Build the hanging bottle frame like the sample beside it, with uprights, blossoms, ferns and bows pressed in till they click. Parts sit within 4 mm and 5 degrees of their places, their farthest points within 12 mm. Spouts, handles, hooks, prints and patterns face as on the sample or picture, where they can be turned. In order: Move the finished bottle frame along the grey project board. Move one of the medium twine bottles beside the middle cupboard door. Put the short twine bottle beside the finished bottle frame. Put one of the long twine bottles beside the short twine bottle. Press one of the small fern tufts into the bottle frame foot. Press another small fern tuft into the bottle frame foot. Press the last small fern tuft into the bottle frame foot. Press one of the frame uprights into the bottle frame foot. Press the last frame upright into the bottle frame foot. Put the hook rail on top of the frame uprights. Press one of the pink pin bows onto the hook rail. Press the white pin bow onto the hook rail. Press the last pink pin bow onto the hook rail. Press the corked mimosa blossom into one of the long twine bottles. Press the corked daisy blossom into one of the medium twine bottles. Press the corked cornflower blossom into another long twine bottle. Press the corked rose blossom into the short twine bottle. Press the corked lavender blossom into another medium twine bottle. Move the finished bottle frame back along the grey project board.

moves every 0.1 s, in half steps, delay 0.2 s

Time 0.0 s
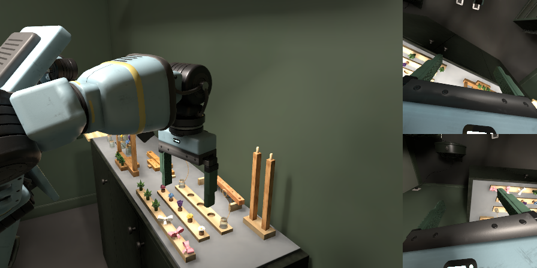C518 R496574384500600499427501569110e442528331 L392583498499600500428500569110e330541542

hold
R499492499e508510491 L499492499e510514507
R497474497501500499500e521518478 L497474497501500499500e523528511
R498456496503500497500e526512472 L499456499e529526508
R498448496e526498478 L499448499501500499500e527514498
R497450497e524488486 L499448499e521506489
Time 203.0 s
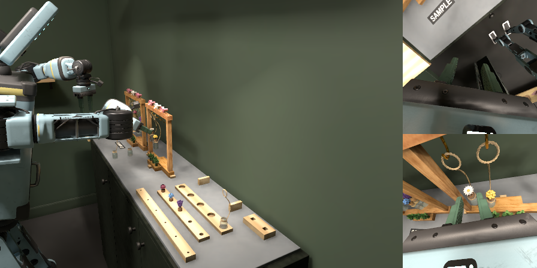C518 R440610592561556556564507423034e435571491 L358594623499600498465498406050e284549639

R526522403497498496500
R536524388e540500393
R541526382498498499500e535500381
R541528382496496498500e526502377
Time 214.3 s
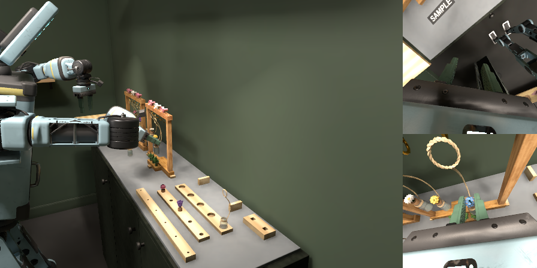C518 R458614567572556541548502412019e443571473 L358594623499600498465498406050e284549639

R519506512
R513510506
R507514504
R502514501
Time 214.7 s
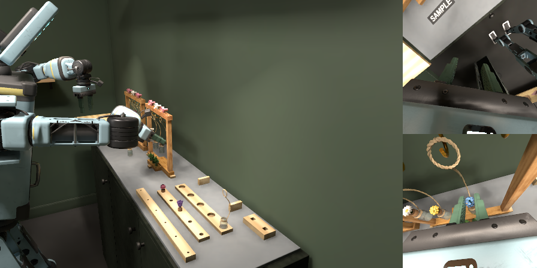C518 R463615570572557540548502412019e442572475 L359594623499600498465498406050e284549639

hold
hold
hold
hold
R501500503500500500511
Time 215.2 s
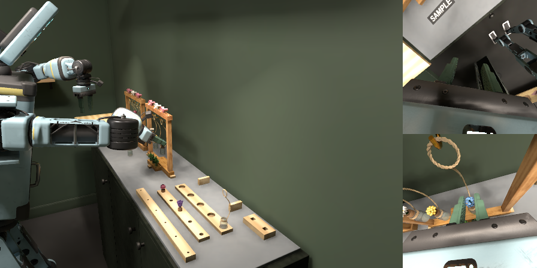C518 R463616570572557540548502412019e442573475 L358594622499600498465498406050e284549639

hold
hold
hold
R498498499
R486500493
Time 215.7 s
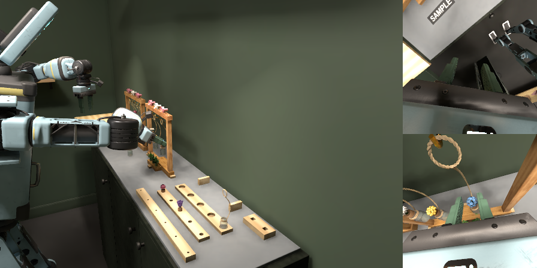C518 R463616570572557540548502412030e442573475 L359594623499600498465498406050e284549639

R472500484
R461500476
R456502467500498500508
R470510449500496500500
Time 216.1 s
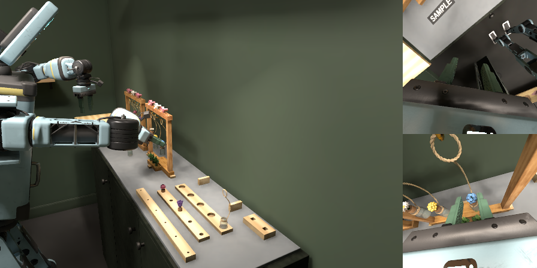C518 R459616568572557541548502412030e442573474 L359594623499600498465498406050e284549639

R489518432498494499500
R509526411499490497500
R519532395498486499500e514498377
R521534385498484499500e505496364
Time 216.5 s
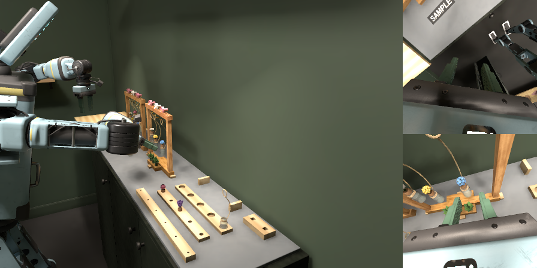C518 R453619555570556543551502414038e445575460 L358594623499600498465498406050e284549639

R521532385498484499500e492498360
R520536385498486499500e478500360
R520534387498486499500
R518532397498486499500
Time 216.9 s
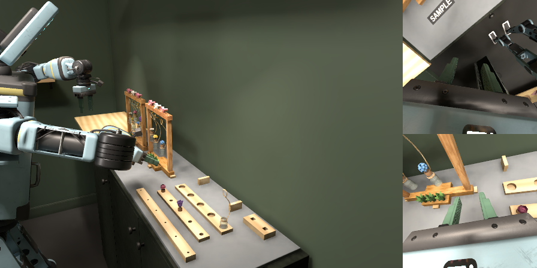C518 R457626530565557550561501421038e444574430 L359594622499600498465498406050e284549639

R518528411498488499500
R512520435498492499500
R510514458498494499500
R505506480
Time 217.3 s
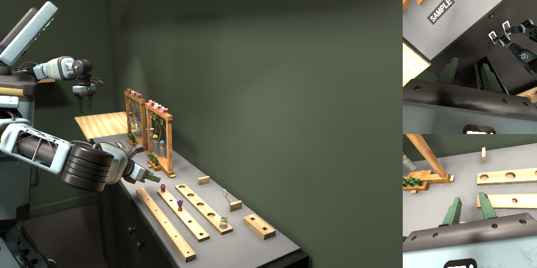C518 R461633509560557556568500427038e435573407 L359594622499600498465498406050e284549639

hold
hold
hold
R510510507
R520518514
